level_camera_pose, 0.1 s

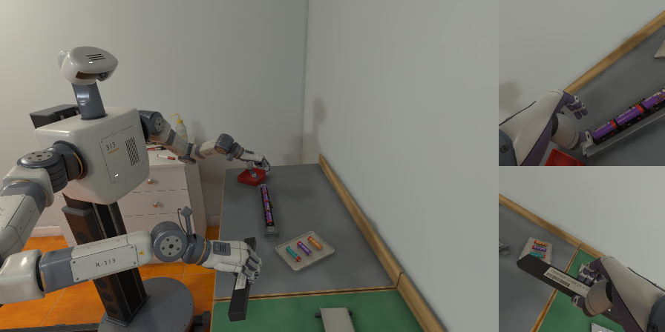R -41 540 499, 25 95 20, 96 -26 4, 27, tips 16 26 124, 22 69 126, 4 68 125, -13 66 122, -27 65 109. L 27 585 1087, 29 96 1, -96 29 -4, 28, tips 15 -26 124, 24 -68 126, 6 -68 125, -10 -40 66, -21 -39 59. Camera 693, -2 44 90, 100 5 0
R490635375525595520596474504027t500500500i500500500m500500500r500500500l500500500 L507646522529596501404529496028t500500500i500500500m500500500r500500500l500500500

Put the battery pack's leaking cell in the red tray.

R488634367526595518596473503012t502545477i498473490m501487495r501494498l501498499 Li500501500l500500501
